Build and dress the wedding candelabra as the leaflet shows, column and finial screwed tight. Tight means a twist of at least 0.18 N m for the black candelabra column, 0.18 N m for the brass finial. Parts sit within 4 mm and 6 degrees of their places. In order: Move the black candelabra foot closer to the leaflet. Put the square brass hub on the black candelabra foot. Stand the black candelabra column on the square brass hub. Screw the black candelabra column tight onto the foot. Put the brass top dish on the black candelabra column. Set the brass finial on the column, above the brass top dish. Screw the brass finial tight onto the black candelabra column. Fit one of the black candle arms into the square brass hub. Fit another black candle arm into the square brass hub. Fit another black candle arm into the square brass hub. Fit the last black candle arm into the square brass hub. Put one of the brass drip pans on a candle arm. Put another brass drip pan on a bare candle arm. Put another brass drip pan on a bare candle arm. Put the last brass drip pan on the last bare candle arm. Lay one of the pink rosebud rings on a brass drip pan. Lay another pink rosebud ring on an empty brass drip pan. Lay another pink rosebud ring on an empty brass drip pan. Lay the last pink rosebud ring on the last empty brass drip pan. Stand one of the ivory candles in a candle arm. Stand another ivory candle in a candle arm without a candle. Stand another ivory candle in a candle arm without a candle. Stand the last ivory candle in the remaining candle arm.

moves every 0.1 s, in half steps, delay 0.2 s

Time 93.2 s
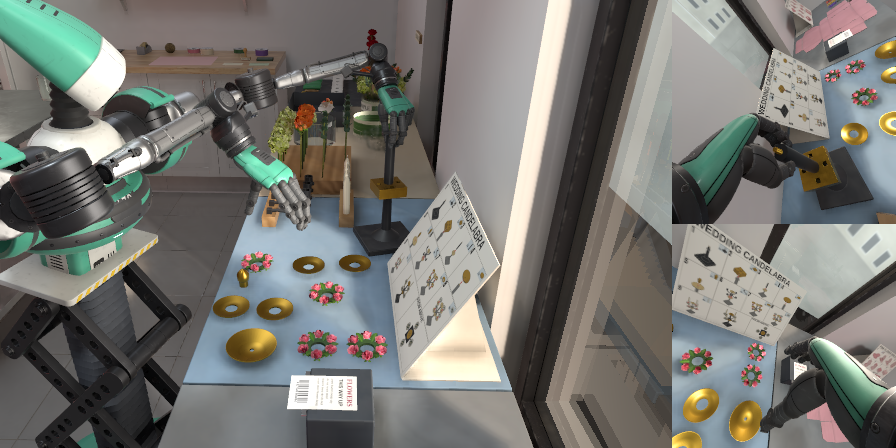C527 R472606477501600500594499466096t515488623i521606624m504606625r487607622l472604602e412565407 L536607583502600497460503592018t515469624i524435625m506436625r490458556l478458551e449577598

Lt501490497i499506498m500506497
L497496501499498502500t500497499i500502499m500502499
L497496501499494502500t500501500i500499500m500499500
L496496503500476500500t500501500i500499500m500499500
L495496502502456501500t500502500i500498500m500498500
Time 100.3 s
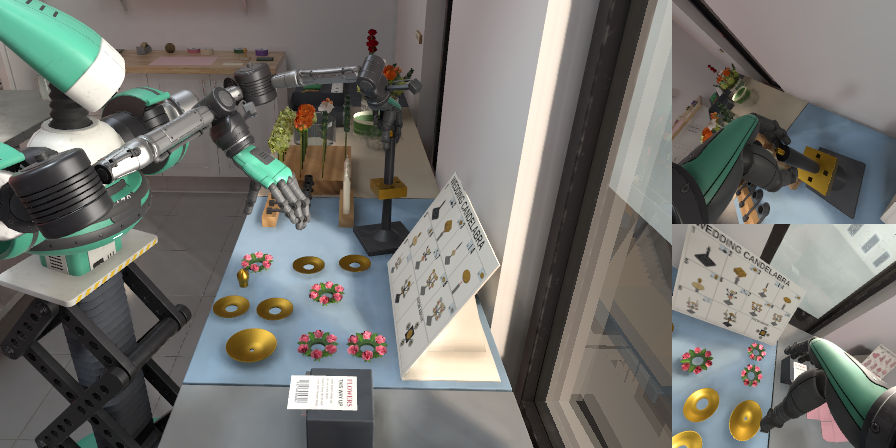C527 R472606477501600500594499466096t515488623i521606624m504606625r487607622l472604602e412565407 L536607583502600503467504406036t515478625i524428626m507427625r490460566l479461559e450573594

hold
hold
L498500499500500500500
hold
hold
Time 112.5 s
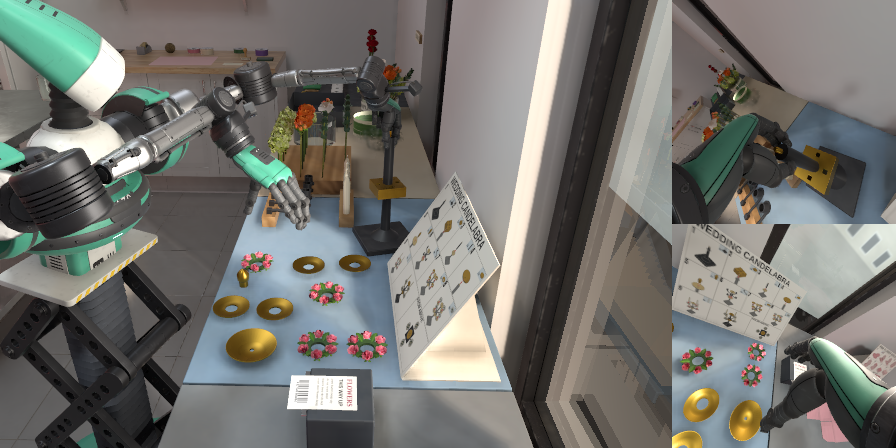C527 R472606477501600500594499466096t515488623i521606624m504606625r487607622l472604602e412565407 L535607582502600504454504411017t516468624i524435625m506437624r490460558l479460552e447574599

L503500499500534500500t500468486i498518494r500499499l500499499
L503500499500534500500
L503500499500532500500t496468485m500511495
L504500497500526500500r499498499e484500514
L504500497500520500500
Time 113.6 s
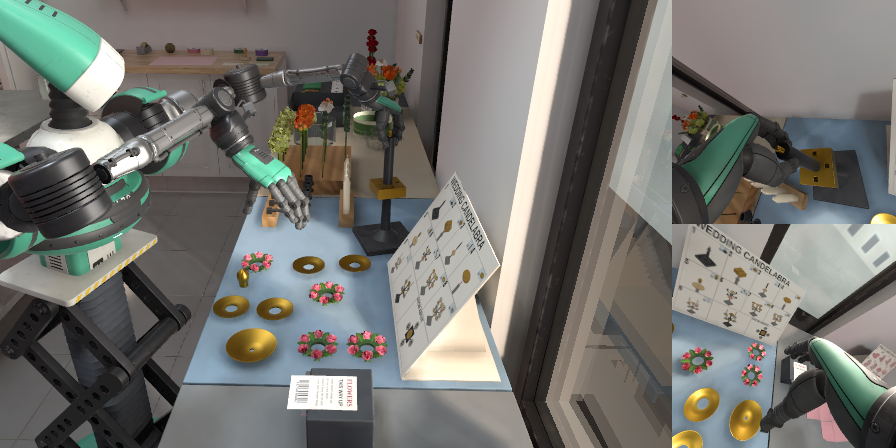C527 R472606477501600500594499466096t515488623i521606624m504606625r487607622l472604602e412565407 L534607583502600503424504435016t522468624i524434625m505440624r490457556l478458551e441576606

Lt500501500i499499500m500499500
Lt500501500i499498500m500498500
Lt499501500i500498500m500498500
Lt500502500i500497500m500497500
Lt497508500i500494500m501492500r500501504l500501503
Lt495507500i500497500m501491501
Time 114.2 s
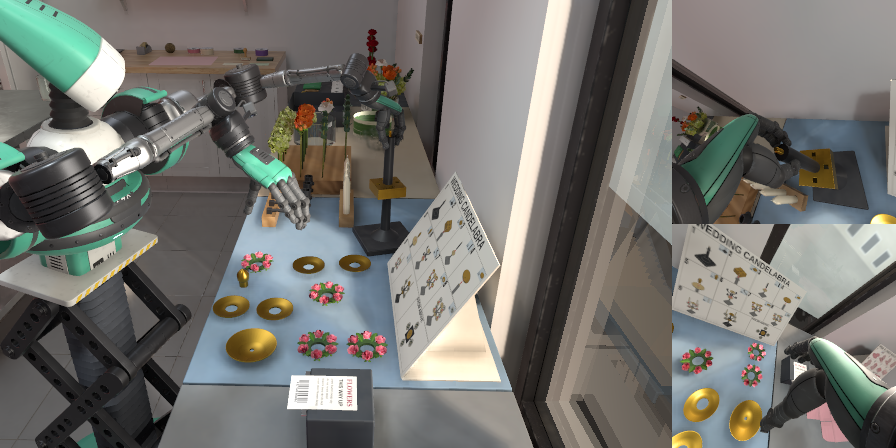C527 R472606477501600500594499466096t515488623i521606624m504606625r487607622l472604602e412565407 L535607582503600503423504436023t523471624i524431625m505436624r490457556l478458551e441576606

Lt494505500i500499500m501493501r500502507l501502506
Lm500498501r500500504l500501503
Lt497500500r500499503l500500503
Lr500500502l500500502
Lr500500502
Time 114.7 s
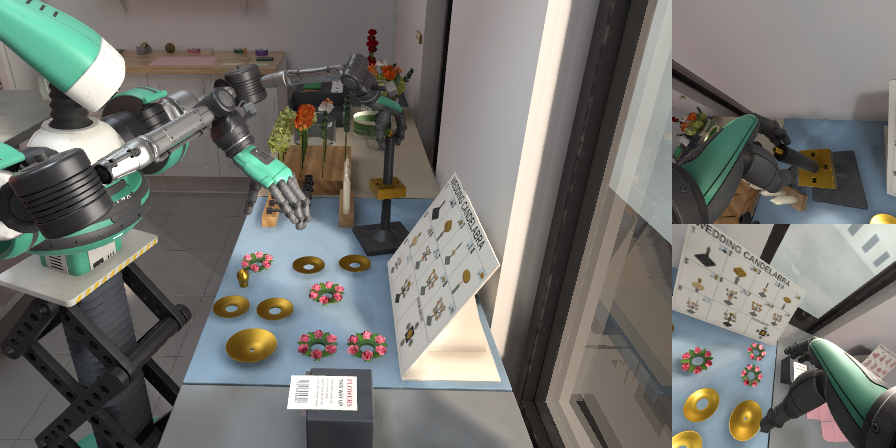C527 R472606477501600500594499466096t515488623i521606624m504606625r487607622l472604602e412565407 L535608582503600503423504436034t516478624i524428625m506428625r490458563l478460557e441576606

hold
Lr500501501l501500501
L498494499r500501501
L498484499
L500470500r500501501l500501501
L500456500
L498450499
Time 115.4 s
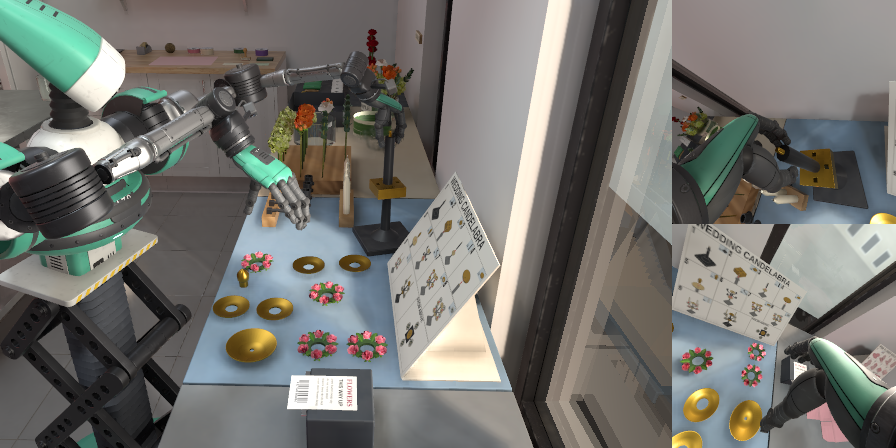C527 R472606477501600500594499466096t515488623i521606624m504606625r487607622l472604602e412565407 L535605582503600503423504436034t516478624i524428625m506428625r490459565l479461559e441576605

L498450499
L500462500l501500500
L500480500
hold
hold
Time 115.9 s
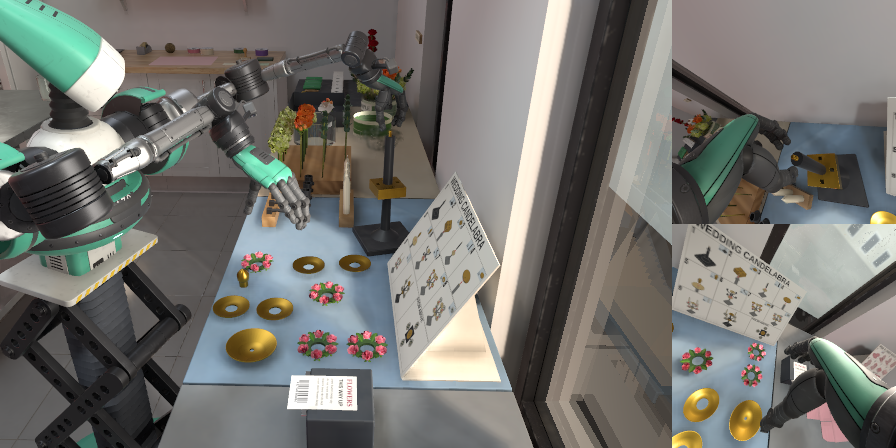C527 R472606477501600500594499466096t515488623i521606624m504606625r487607622l472604602e412565407 L535595582503600503423504436034t516478624i524428625m506428625r490460566l478461560e442573603

hold
R499472488 L488484483t499496500i500505500m500505500
R497440474 L475470461497500501500
R495414460 L457480432t500496500i500505500m500505500
R494402453 L446506415498500504500t500496500i500505500m500505500e502494496
R495396451 L442526409e503492495
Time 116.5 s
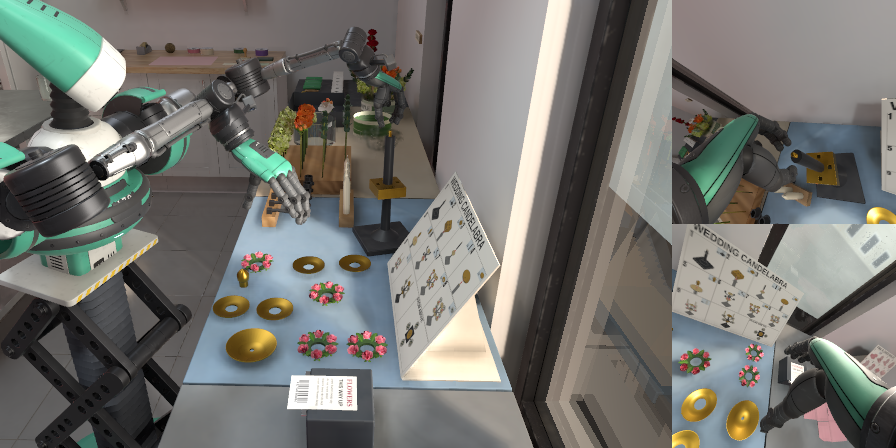C527 R472598473501600500594499466096t515488623i521606624m504606625r487607622l472604602e409562405 L532591577503600501423503436027t515474624i524433625m506433625r490460566l479461560e443572603

R497396452 L446534411498500504500t500501500i500501500m500501500
R497398452499500502500 L447542414497500505500t501493499i500504499m500504499r500500499l500500499
R497402452 L447544414t500499500i500501500m501500500r500499500l500499500
R496422454 L445546413496500503500t500496499i500502499m500502499
R494444457 L447548414496500505500t499501500i500498500m500499500r500500501l500500501e518492477
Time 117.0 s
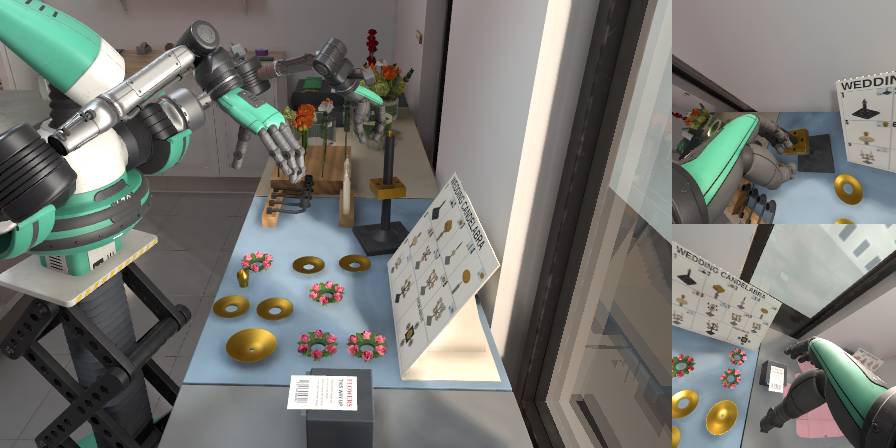C527 R470572461500600500594500466096t515488623i521606624m504606625r487607622l472604602e402554403 L517599554500600500423500436017t515470624i524438625m506437625r490460566l479461559e445571600

R497470474 L448550415i500499500
L447550416498500504500t500501501
R500500500500500500500 L449554417498500504500
L451556418496500505500
R500500500 L451556418
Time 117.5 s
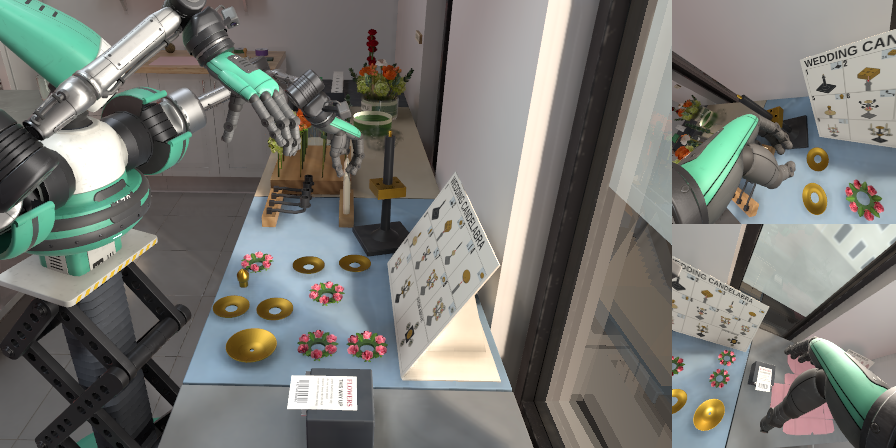C527 R470562454500600500594500466096t515488623i521606624m504606625r487607622l472604602e400552402 L505610534498600498424498436017t515469624i524437625m506437625r490460566l478461560e449570595

L448556419496502503500e531500446
L448556419498502504500e531500442
L450558420496500505500e530502434
L452562421
L452562421496500503500
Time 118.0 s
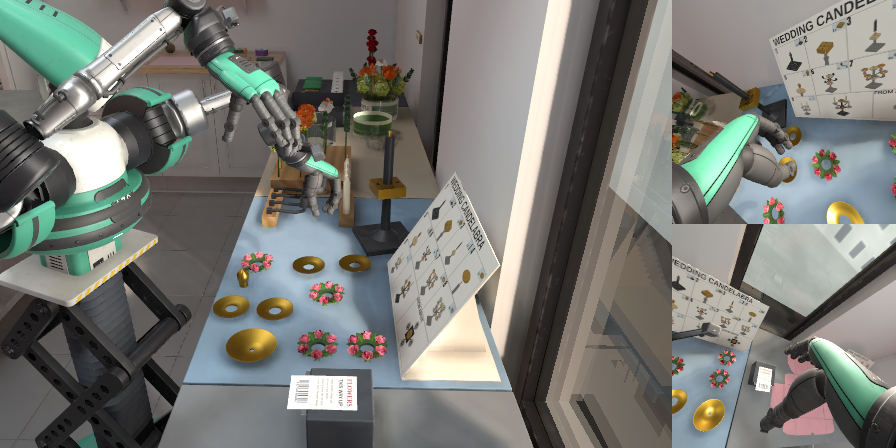C527 R470562454500600500594500466096t515488623i521606624m504606625r487607622l472604602e400552402 L492625512496600496423494436017t515470624i524437625m506437625r490460566l478461560e458570581

L451564423498500504500
L453564423497500505500
L454566426
L455570429496500503500e510530420
L456574431495500502500
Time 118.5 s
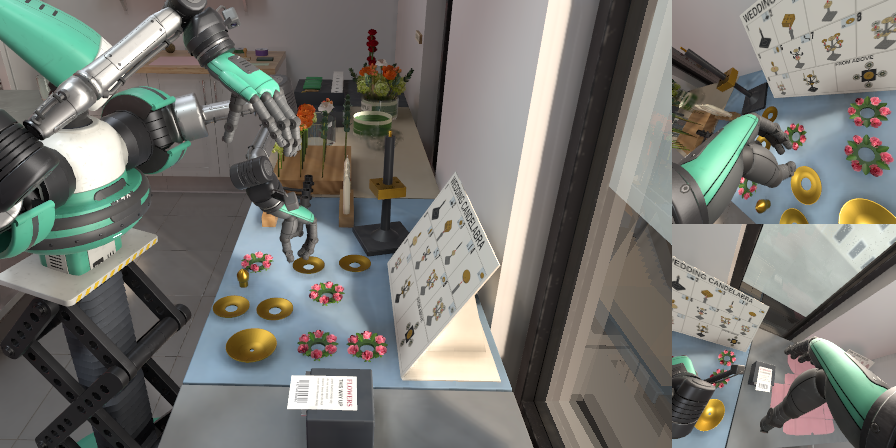C527 R470562454500600500594500466096t515488623i521606624m504606625r487607622l472604602e400552401 L479641492493600494424491436017t515470624i524437625m506437625r490460566l478461560e465575561

L460576436496500503500
L469574449496500503500
L478566467
L489540486497500501500
hold
